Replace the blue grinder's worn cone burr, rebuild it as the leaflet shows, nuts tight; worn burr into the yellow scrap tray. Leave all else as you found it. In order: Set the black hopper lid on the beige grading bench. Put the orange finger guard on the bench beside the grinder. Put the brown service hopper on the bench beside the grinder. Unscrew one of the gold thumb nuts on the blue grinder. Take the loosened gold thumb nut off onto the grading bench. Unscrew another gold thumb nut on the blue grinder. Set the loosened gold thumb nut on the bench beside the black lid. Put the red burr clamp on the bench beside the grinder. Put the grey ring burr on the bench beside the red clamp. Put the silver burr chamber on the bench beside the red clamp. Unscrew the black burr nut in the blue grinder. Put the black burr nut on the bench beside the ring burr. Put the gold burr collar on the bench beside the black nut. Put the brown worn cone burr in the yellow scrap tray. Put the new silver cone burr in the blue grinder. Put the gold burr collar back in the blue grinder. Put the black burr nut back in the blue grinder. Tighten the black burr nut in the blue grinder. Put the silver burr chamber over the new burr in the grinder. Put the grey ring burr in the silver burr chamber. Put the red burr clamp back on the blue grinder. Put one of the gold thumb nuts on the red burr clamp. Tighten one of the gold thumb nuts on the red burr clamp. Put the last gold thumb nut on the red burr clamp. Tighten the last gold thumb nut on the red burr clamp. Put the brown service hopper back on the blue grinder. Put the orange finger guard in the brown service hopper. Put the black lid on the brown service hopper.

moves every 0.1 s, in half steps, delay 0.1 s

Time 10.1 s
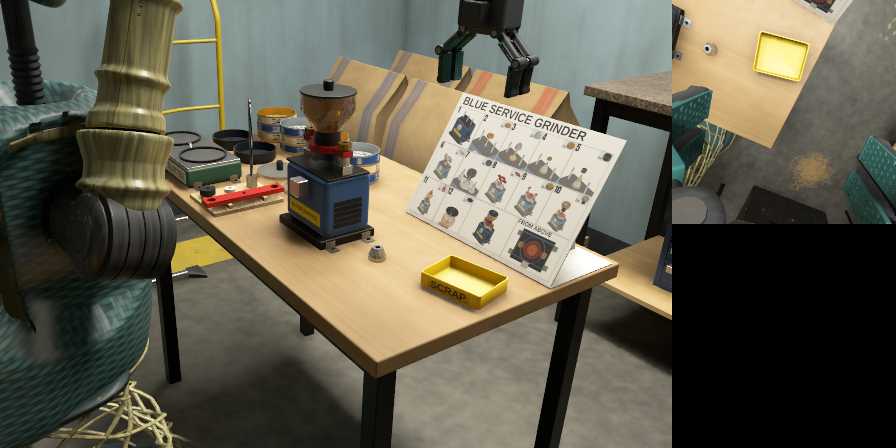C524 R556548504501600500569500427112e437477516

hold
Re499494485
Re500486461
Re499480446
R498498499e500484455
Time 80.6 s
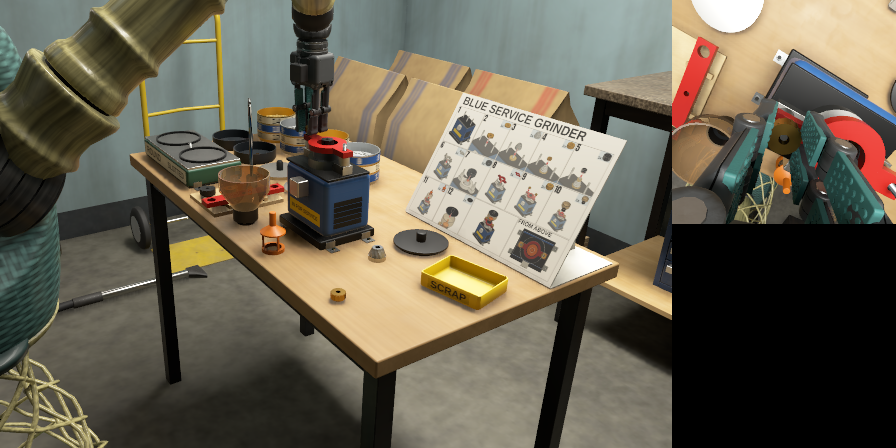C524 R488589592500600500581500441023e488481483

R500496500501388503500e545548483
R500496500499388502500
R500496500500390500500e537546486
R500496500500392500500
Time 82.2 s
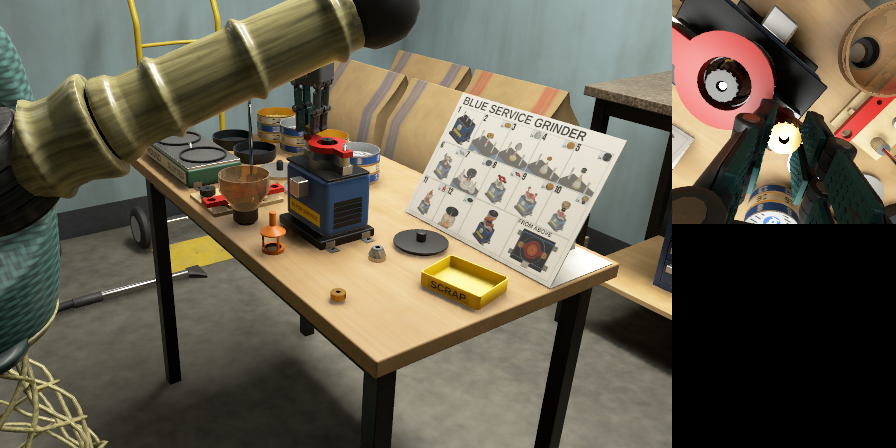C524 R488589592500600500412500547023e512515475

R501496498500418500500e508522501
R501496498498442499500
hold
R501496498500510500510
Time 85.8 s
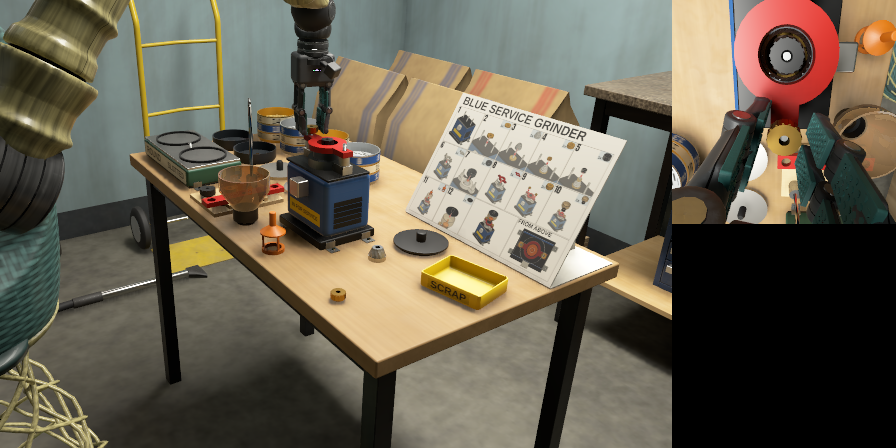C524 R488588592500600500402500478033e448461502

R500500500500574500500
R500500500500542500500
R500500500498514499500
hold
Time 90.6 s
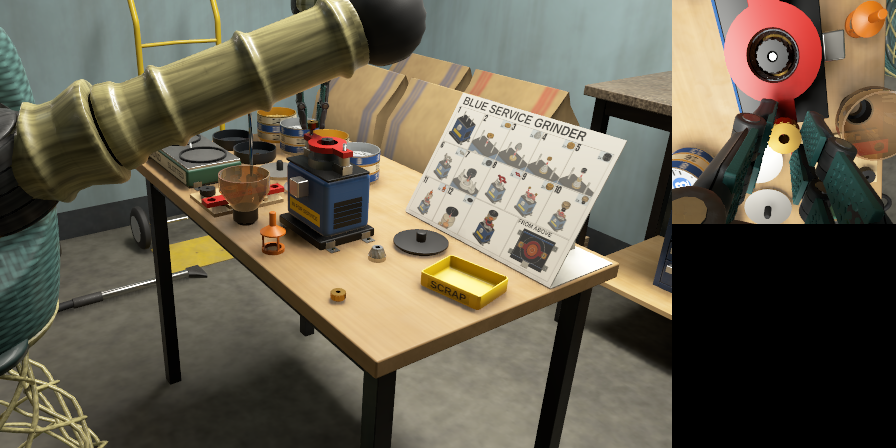C524 R489586592500600501401500487023e514520474

R522458470498576499500e496466466
R546462445500592500500e502468439
R563472423500596500500e507478417
R577488409500594500500e511486404
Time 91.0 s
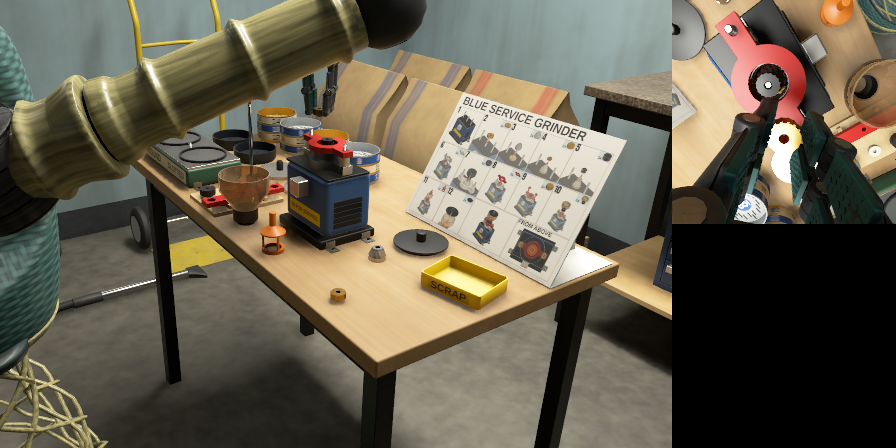C524 R494577585501600500406500535023e513513466

R579506408498588499500e509494403
R576522411498580499500e509506407
R574536412500576500500e510514412
R572550416500574500500e509520418
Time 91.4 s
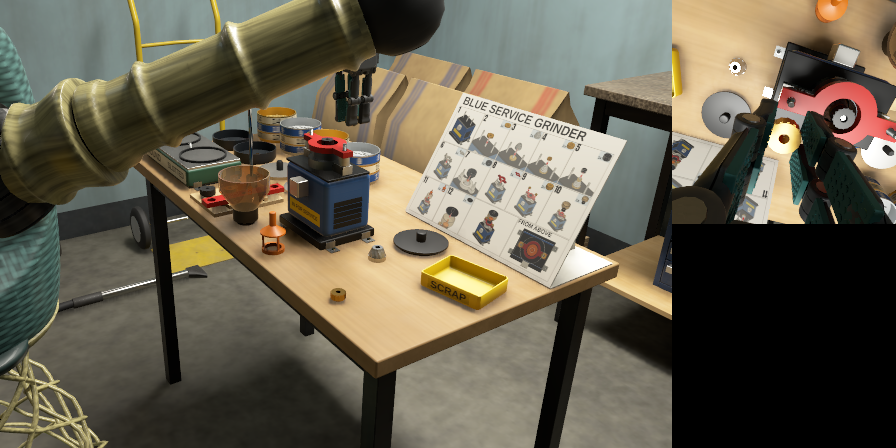C524 R511578565500600500449500586023e516513445

R566564420498572499500e508526428
R560578431498568499500e508532439
R553590439500566500500e509536448
R543600448500564500500e509538459
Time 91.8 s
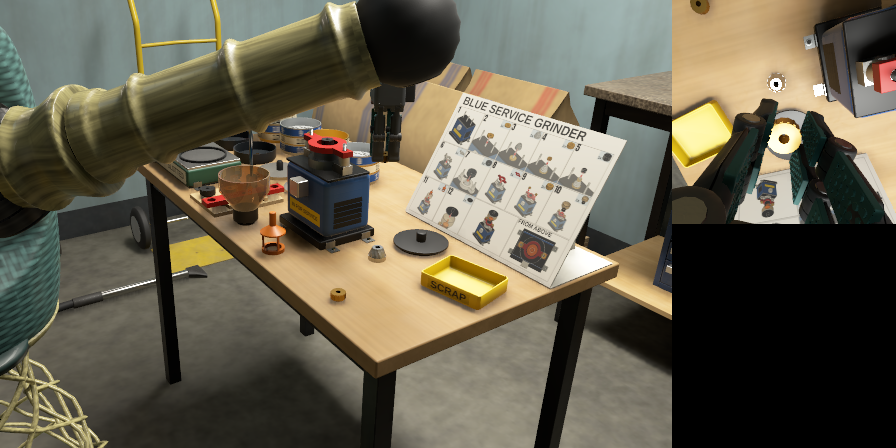C524 R526591548500600500501500600023e517518429

R535608458500560500500e509538476
R526614469500556500500e511538489
R517616478501552498500e511540498
R509602488501540498500e511536511
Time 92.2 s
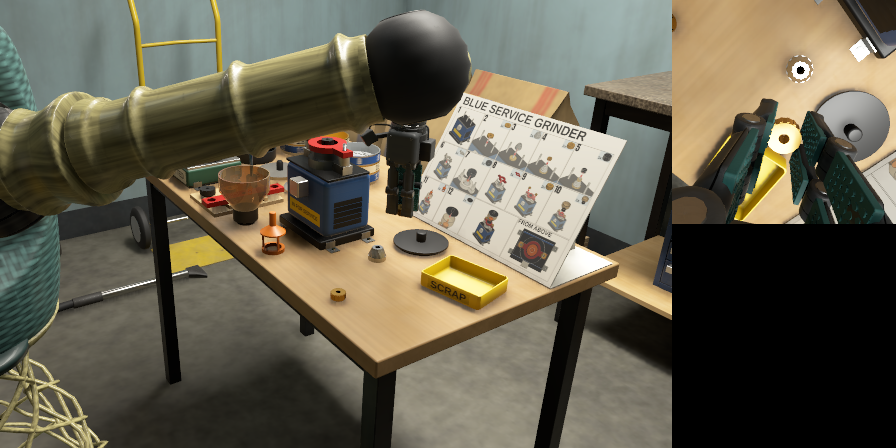C524 R534615538499600500545501589023e520527423

R504586495500528500500e510530514
R500562500500516500500e508522514
R499540502e505518508
R497524501e502510505
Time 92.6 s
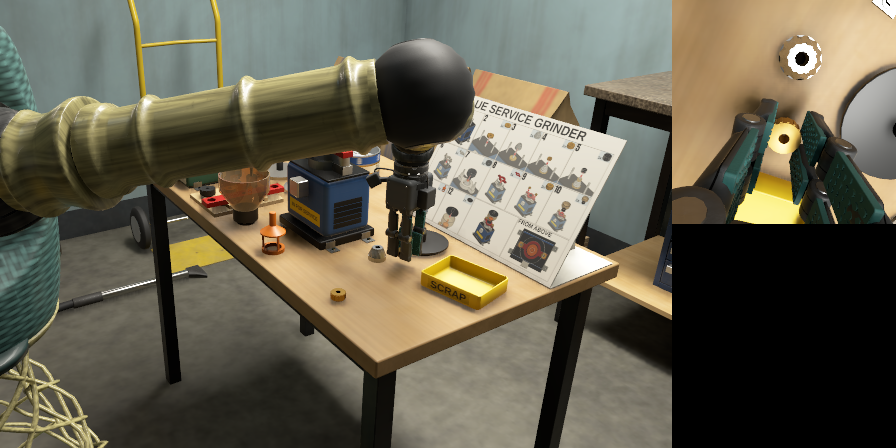C524 R535635536499600499565501576023e522533425

R498520499
R498512499
hold
hold
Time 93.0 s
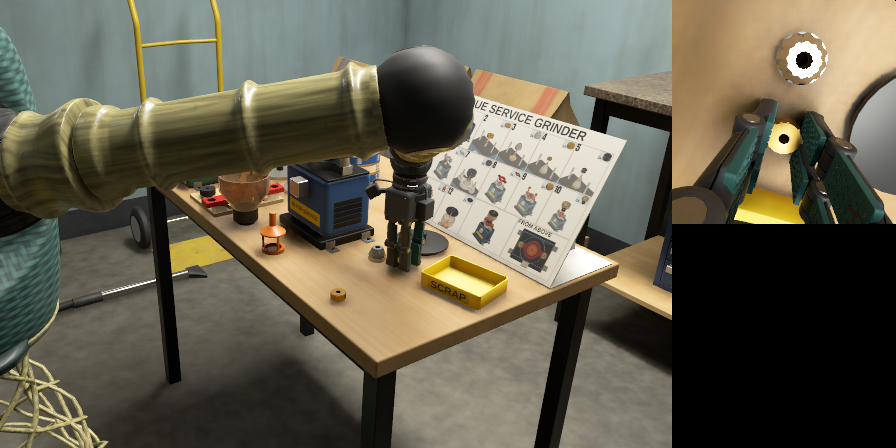C524 R535639536500600500565501576023e522535426

R500498500
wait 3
R497500501500500500515
hold
hold
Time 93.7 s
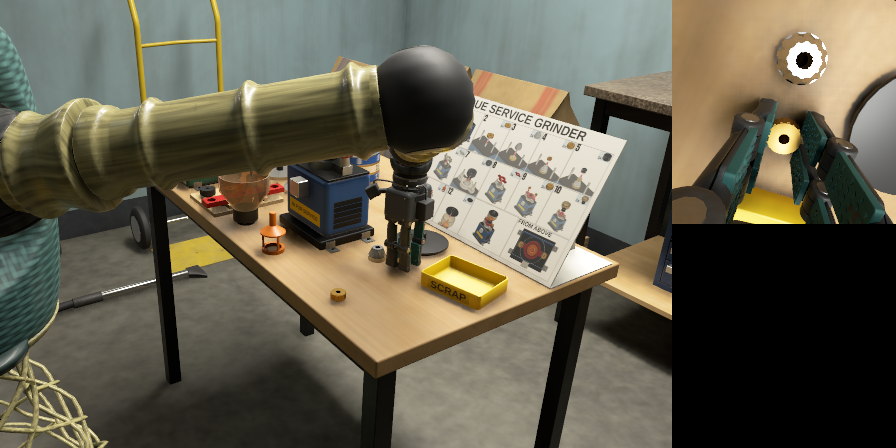C524 R535639536499600500565501576032e522535426

R500498500
hold
R499486502
R497468501500502500500
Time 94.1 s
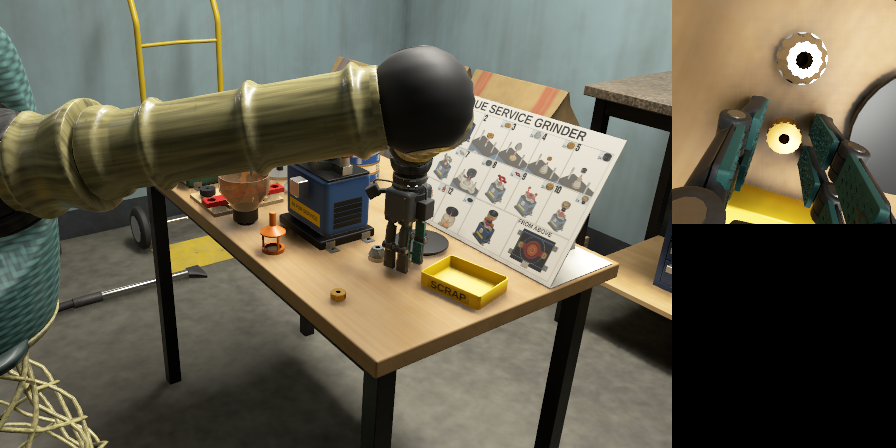C524 R535639536499600500565501576039e522535426

R493438506501504498500
R487408512500506500514e490466492
R475390527498508499500e489458507
R463388542498508499523e488450521
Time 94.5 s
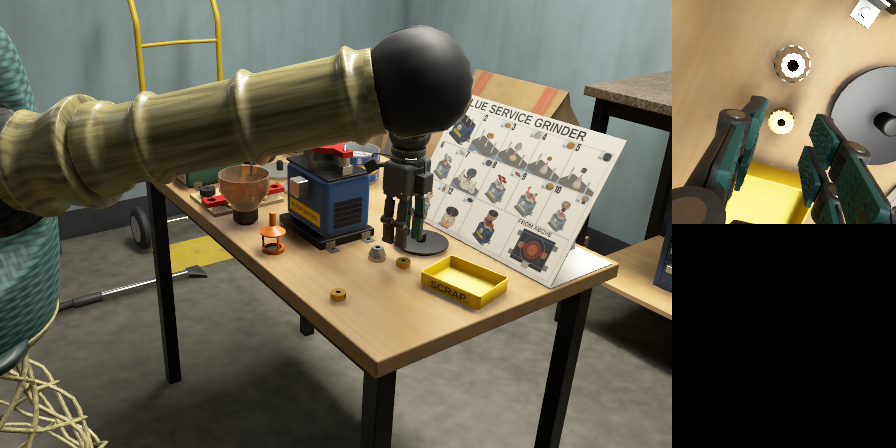C524 R533624538500600500567500574045e521530425

R452392555500508500500e486446537
R442400564499510502513e485446550
R435412570499510502500e485448563
R430420578500510500517e482450570
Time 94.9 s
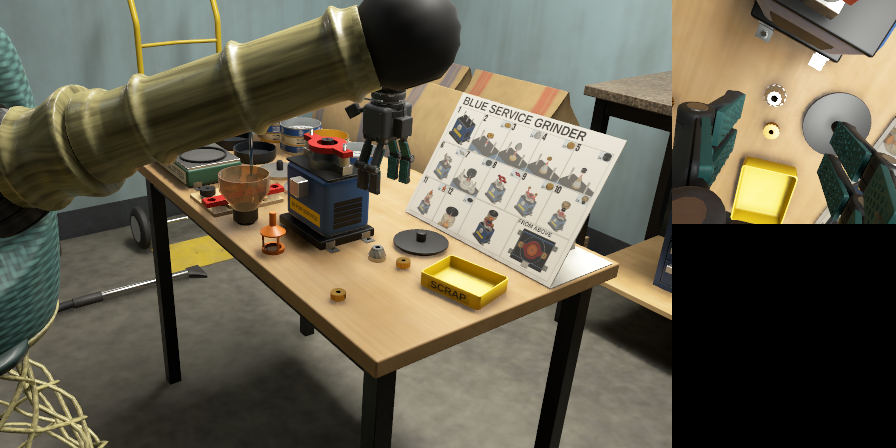C524 R523601550500600500572500569076e518519432

R425432581500510500500e479454578
R422440584500510500508e477456583
R424458583500510500500e477464585
R430476578500512500500e478474581
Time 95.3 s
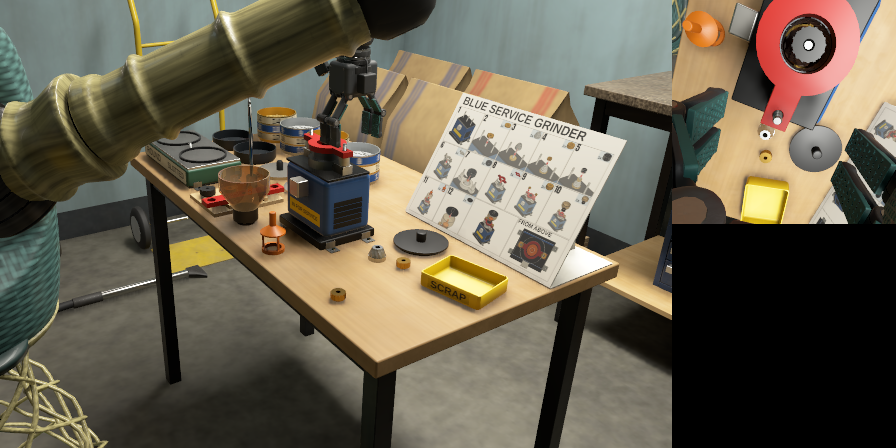C524 R506587568500600500577500563095e513508448

R449498556499512502500
R470514534502510501500
R488516515502506501500
hold
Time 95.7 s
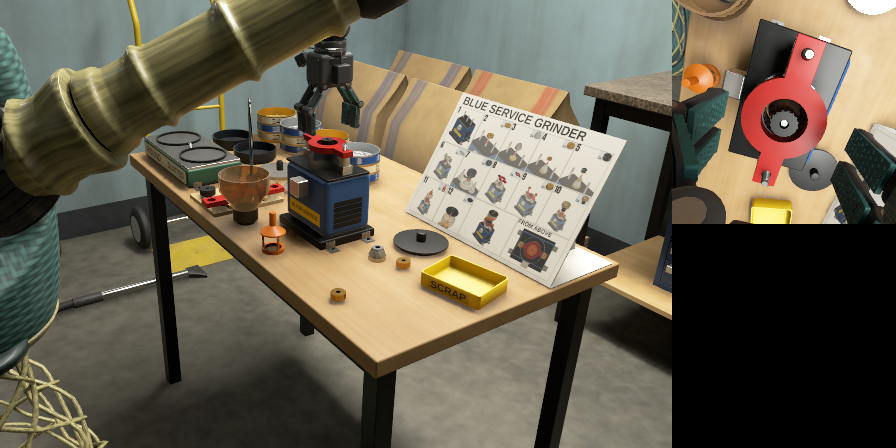C524 R497587579500600499582500557095e510504462

hold
hold
hold
R498516499
R498530499
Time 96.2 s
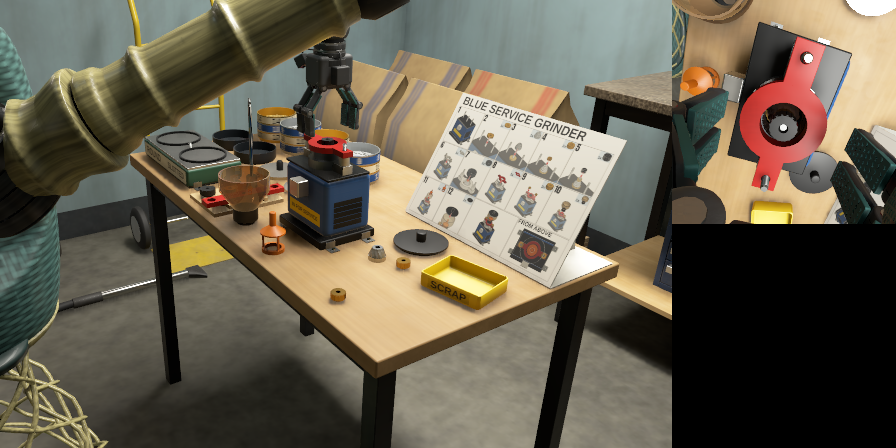C524 R497587579500600500582500557095e510504463

R498534499
R500526500
R498516499e506512502
hold
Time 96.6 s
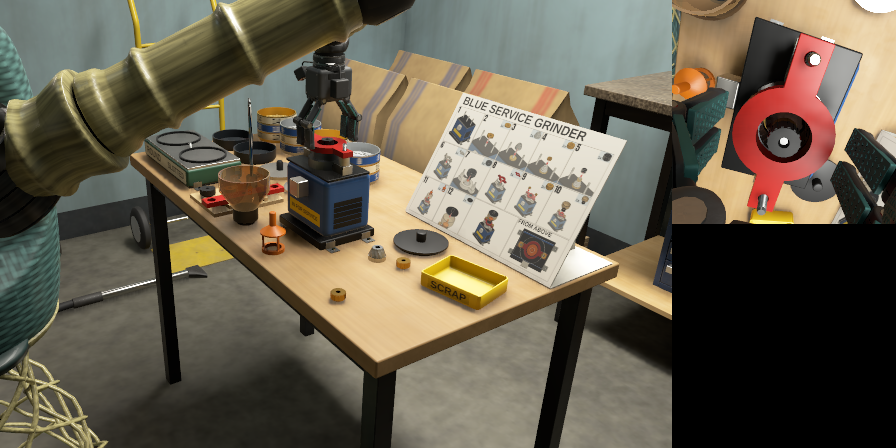C524 R497594579500600499582500557095e510506464

R500500500
hold
R498500499500500500479
R498500499
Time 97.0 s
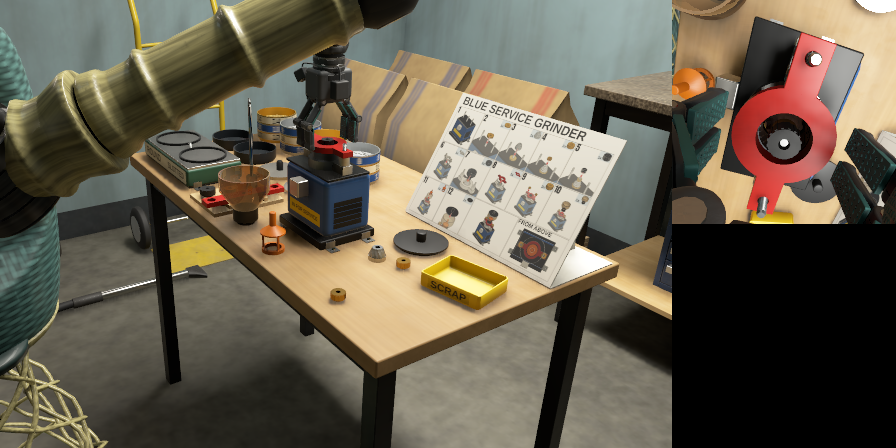C524 R497594579500600500582500557095e511507464

hold
hold
hold
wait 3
R499486502
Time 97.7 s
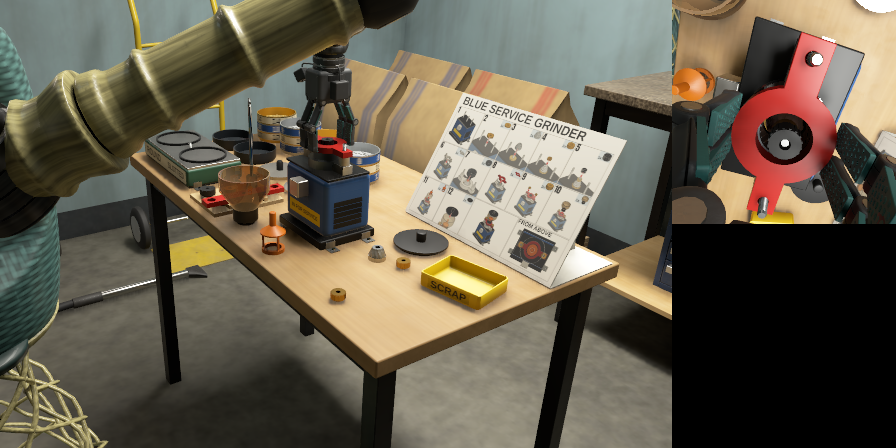C524 R497594579500600500582500557078e511507464

R499470502
R498460499
R500456496
R501448481e497484473
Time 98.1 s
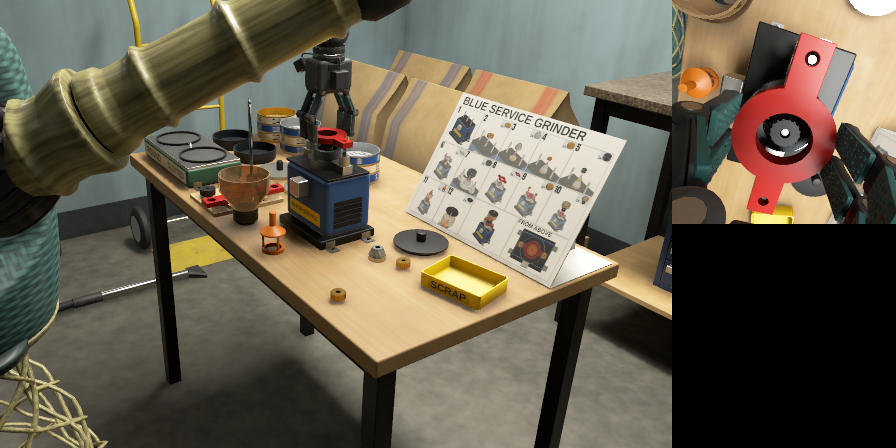C524 R497588579500600500582500557078e510505463

R498444459e499484451
R496458419e504488416
R497480388e507498390
R499516378e512516383
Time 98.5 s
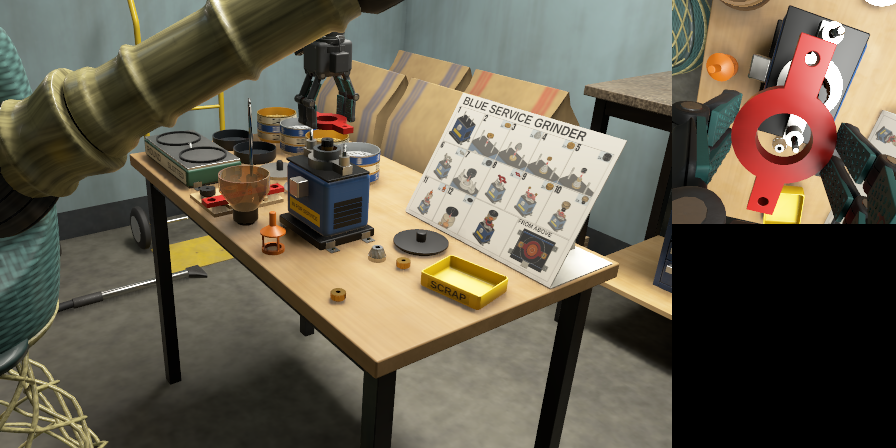C524 R496579566500600500582500557078e509501452

R497548382e515530392
R497578399e517542410
R496598413e516548429
R498612431e516552451
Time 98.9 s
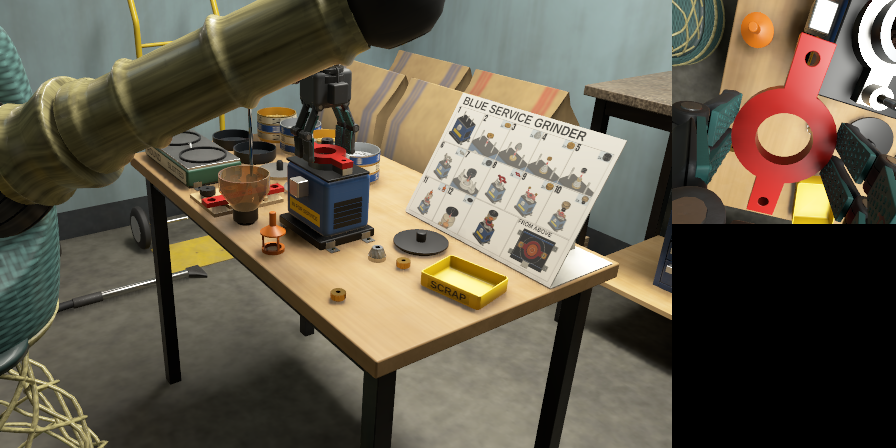C524 R496591543500600500582500557078e512507428

R498618448e518552470
R498622465e519550490
R498624476e520550503
R497616484e518548513
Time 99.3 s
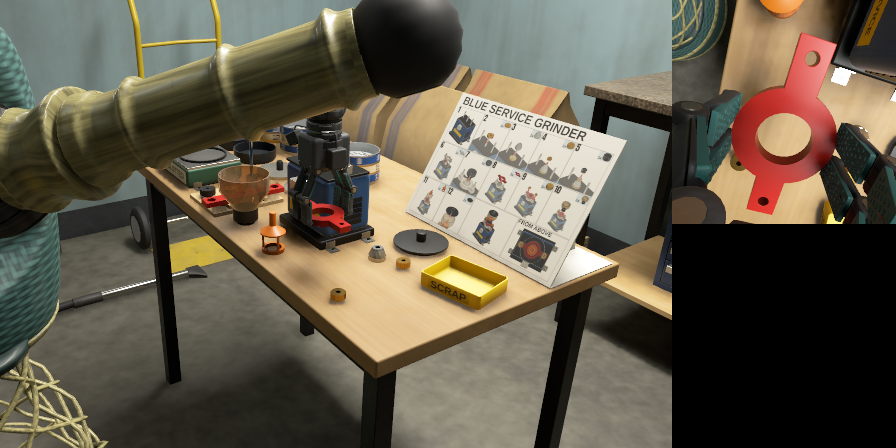C524 R495617532499600499582501557078e516518421

R498600493e516540519
R499572497e512530519
R500546500e508520514
R497530501
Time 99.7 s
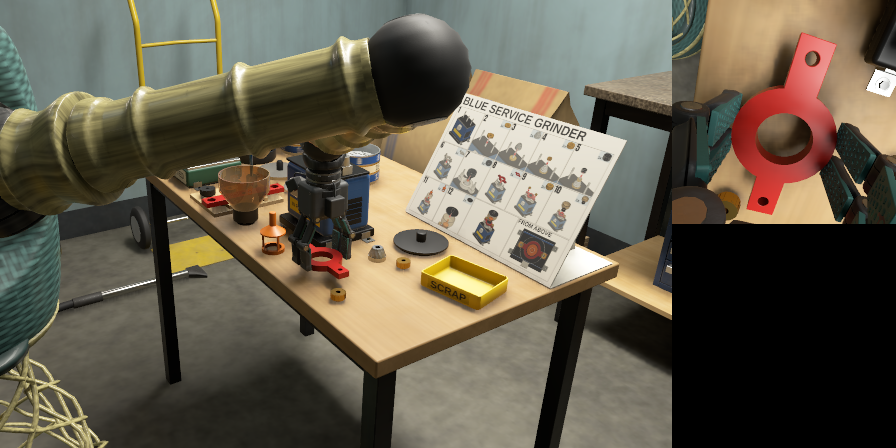C524 R495637530499600499582501557078e520527425

R497520501
R500510500
hold
hold
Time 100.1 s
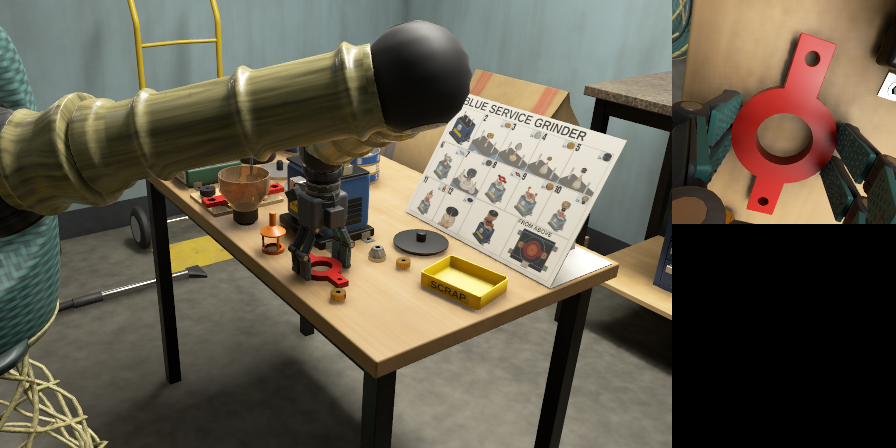C524 R495641530500600500582500557078e521529427

hold
R499500502
R499502502
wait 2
R500498500
hold
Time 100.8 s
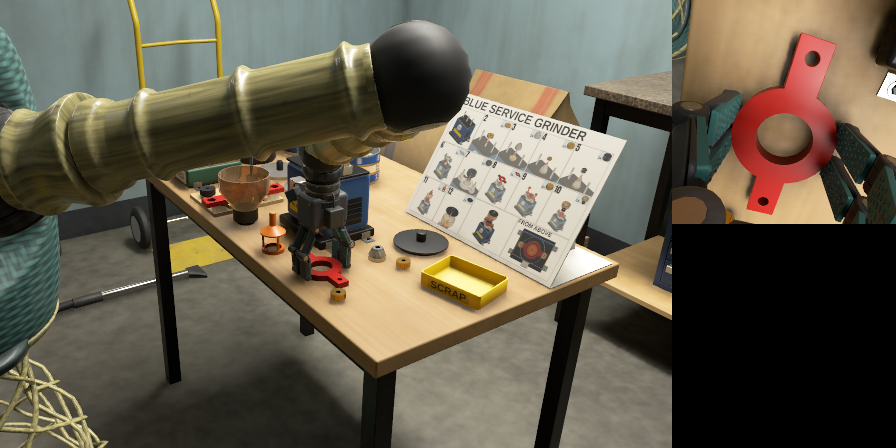C524 R495641531500600500582500557078e521529427

hold
hold
R497500501500500500517
hold
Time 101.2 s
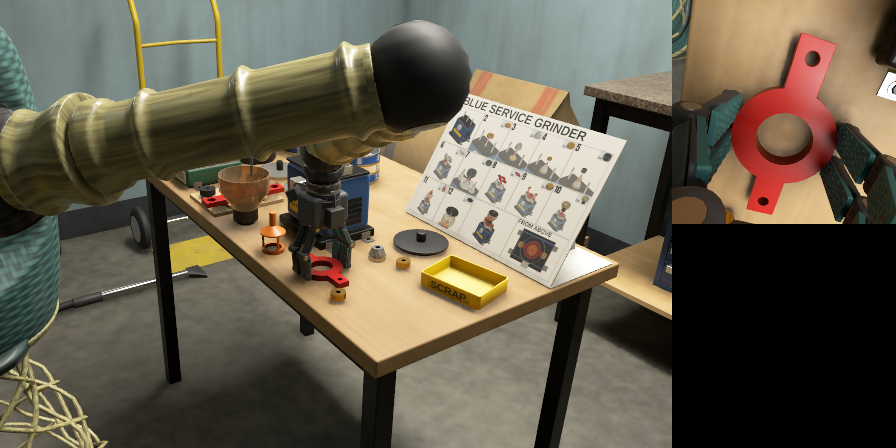C524 R495641531500600499582501557078e521529427

hold
R500500500
hold
R500488500
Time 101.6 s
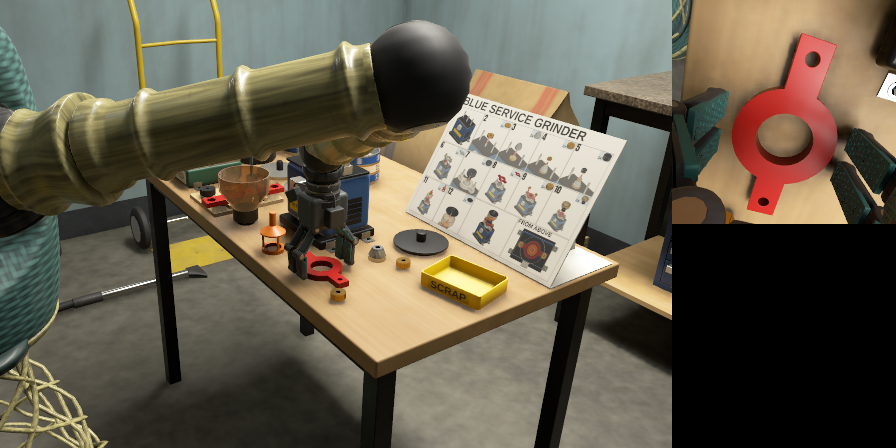C524 R495641531500600499582501557095e521529427

R498472499
R497442501
R499414504e488468476
R500392511e485460473
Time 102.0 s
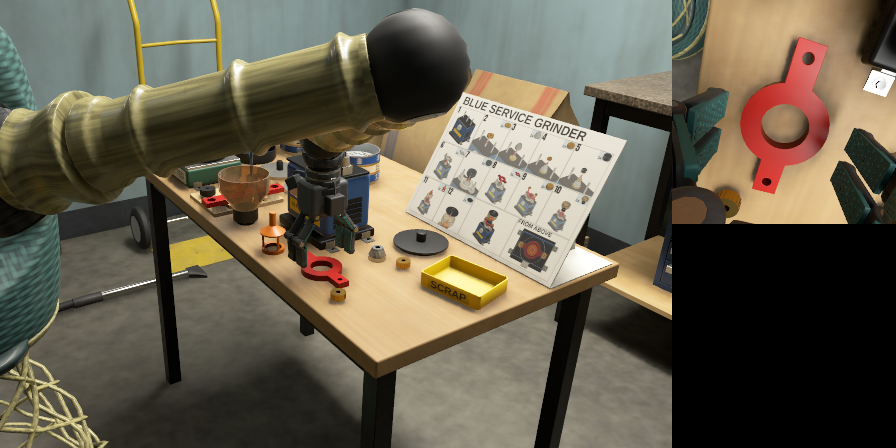C524 R495632531500600500582500557095e519526425

R501382515500500500496e481456482
R500376523e481452495
R501378532498500499491e481450510
R500384547e482450530
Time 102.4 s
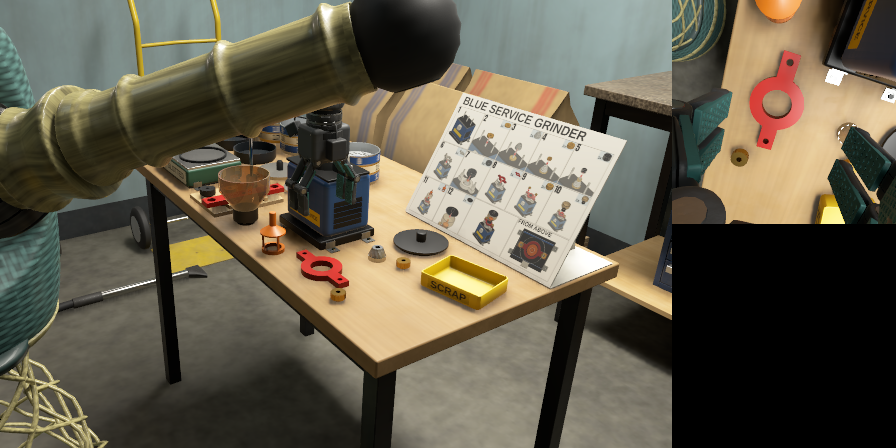C524 R495606535500600500582500557088e516516421

R500390562498500499495e483448545
R501404577e484450566
R501422594500500500493e485456584
R502448610e487468602
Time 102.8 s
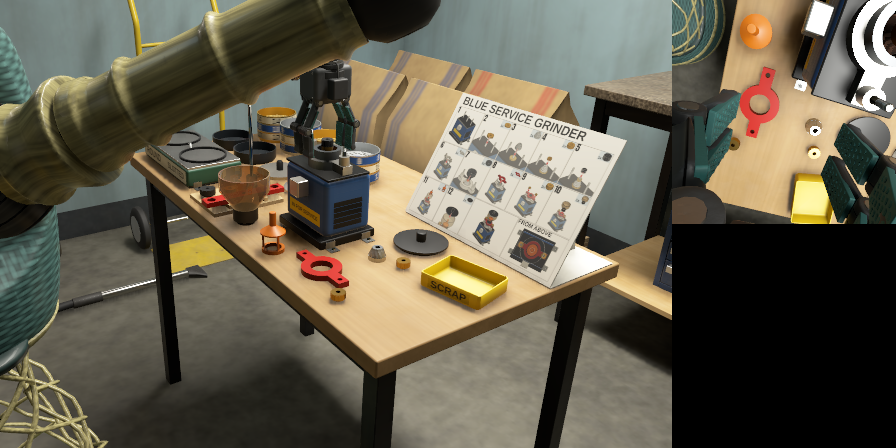C524 R496584549500600500582500557077e512506430

R503478618e489482615
R501514611500500500500e492500612
R501540594e498516597
R502548563
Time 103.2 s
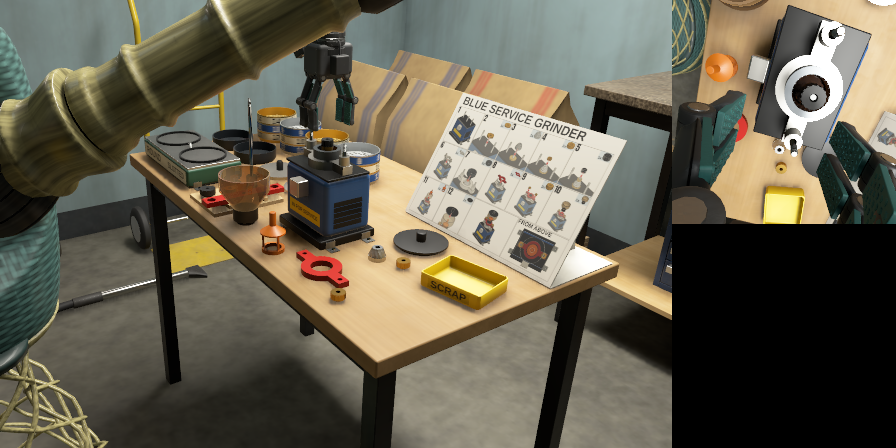C524 R496582573500600499582501557072e509501453

R501544530
R498528510
hold
hold
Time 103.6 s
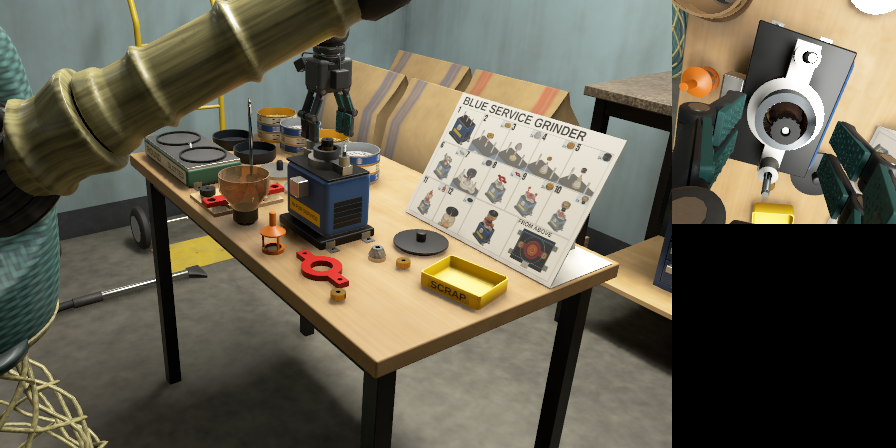C524 R497589579500600499582501557072e510504463

hold
R500512500
R500522500
R500528500
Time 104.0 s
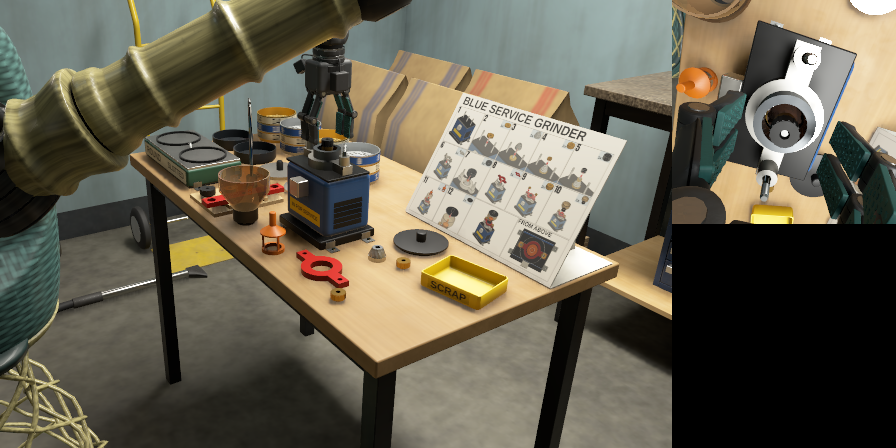C524 R497591579500600500582500557072e510505463

R500526500
R498524499
R497518501e506514502
R497510501
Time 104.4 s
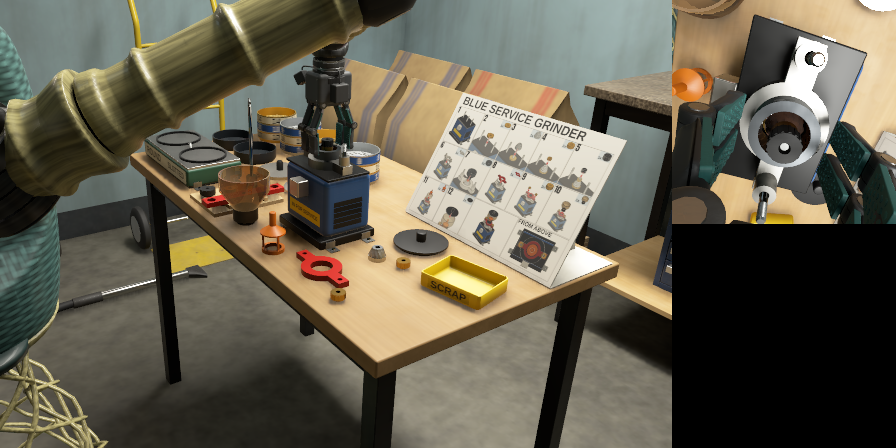C524 R497596579500600500582500557072e510506464

hold
R500498500
R500498500500500500479
R500500500
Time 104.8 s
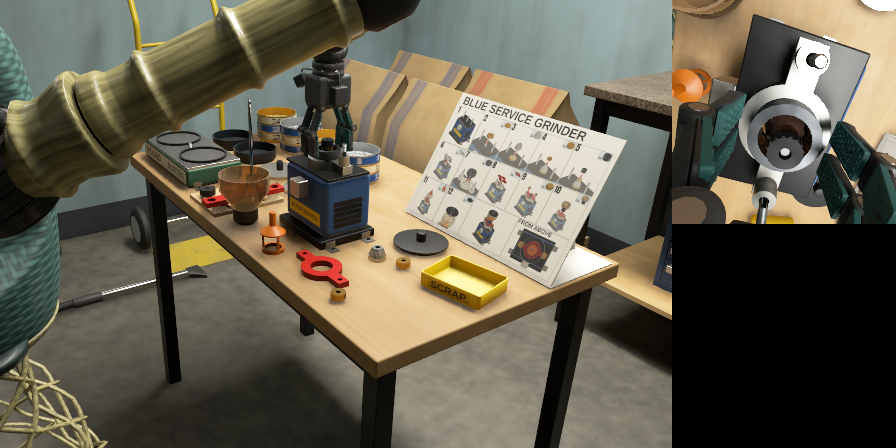C524 R497597579500600500582500557072e511508464

hold
hold
hold
hold
hold
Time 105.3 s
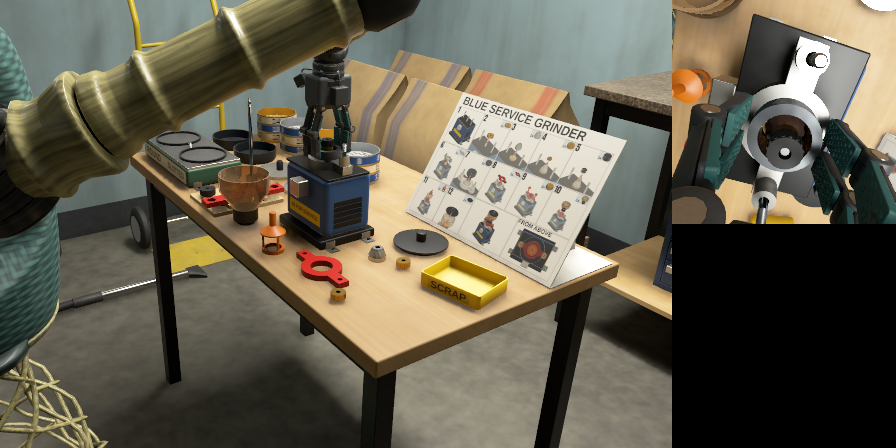C524 R497597579500600500582500557055e511508464

hold
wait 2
R500486500
R500474500
R498464499
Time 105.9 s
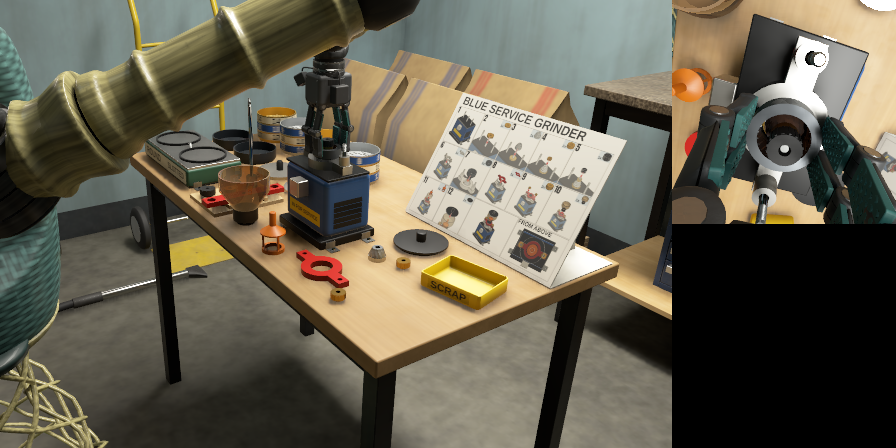C524 R497595579500600500582500557055e511507464

R497462501
R499460502
R500460500500498500500e498492495
R502454494500490500500
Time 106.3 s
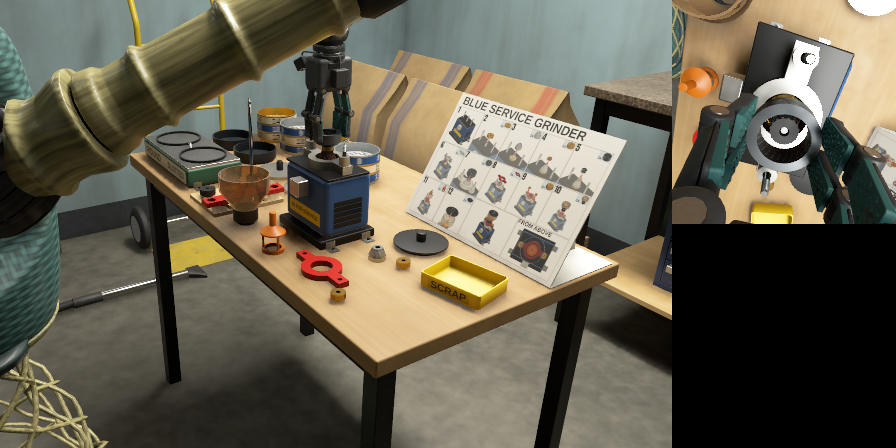C524 R497587579500600500582500557055e509504463

R506450485500480500500
R516448457500466500500
R531458424500452500500e516510418
R544486399500450500500e525530394
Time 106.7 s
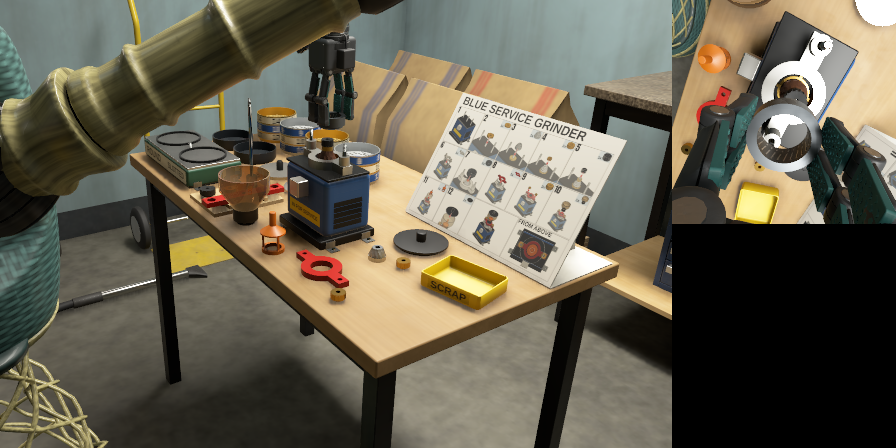C524 R499577573500600500569500572055e509502456

R550520389497454501500e525544388
R548546390497460501500e522552391
R544562395498462499500e518556396
R538574403498464499500e514558407
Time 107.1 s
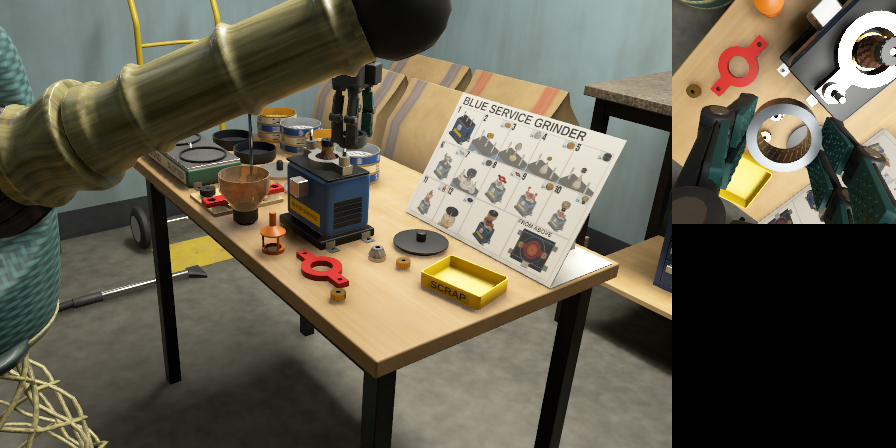C524 R509583549500600500542500591055e514511433

R538586410498466499500e511562414
R534596421498468499500e508562426
R528602431500468500500e506562438
R523610445500468500500e505558453
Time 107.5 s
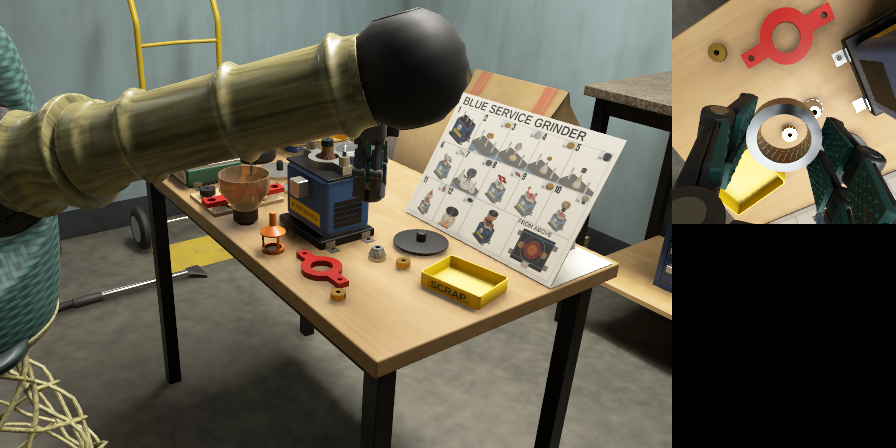C524 R517603530500600500517500599055e517524414

R518614458500470500500e506554472
R510610474500474500500e508544490
R503596486500478500500e509536499
R500570496e508526507
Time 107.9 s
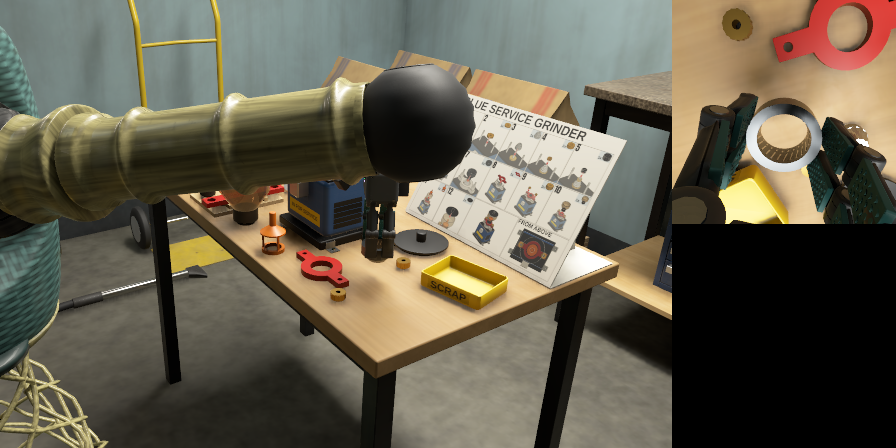C524 R521627522500600500495500600055e518535407

R500542500e505518508
R497528501
R497520501
R498510499
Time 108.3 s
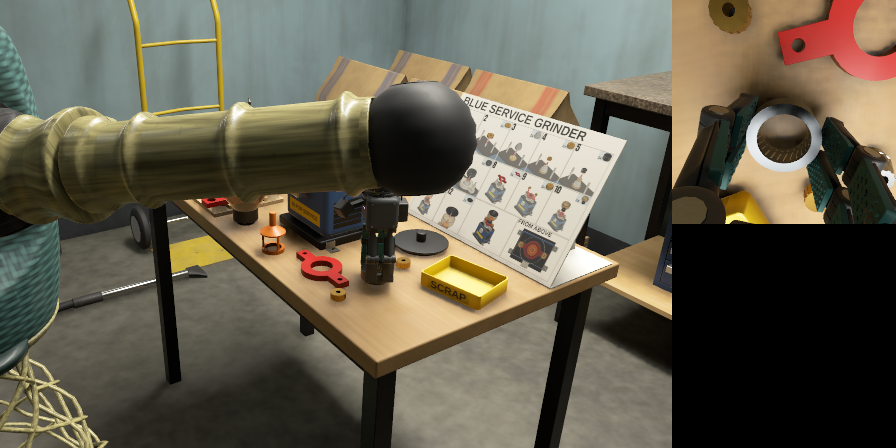C524 R521637522500600500492500600055e520540408

hold
hold
R499502502
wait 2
R500498500
hold
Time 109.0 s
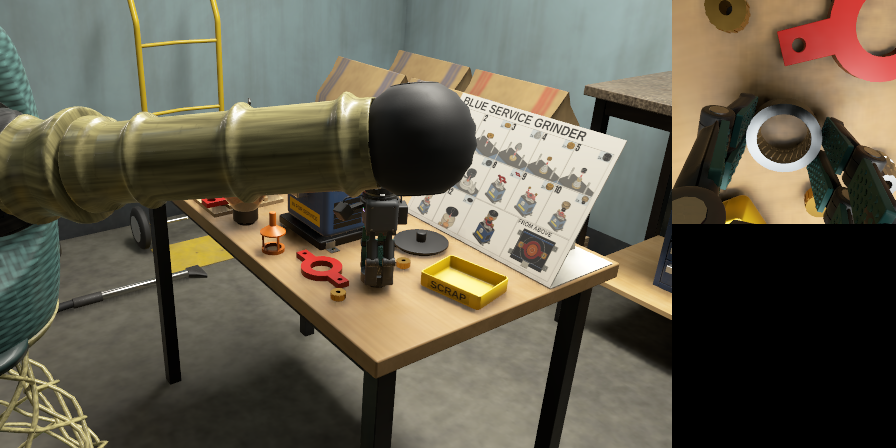C524 R521638522500600500492500600055e520540409

hold
hold
R499500502500500500517
hold
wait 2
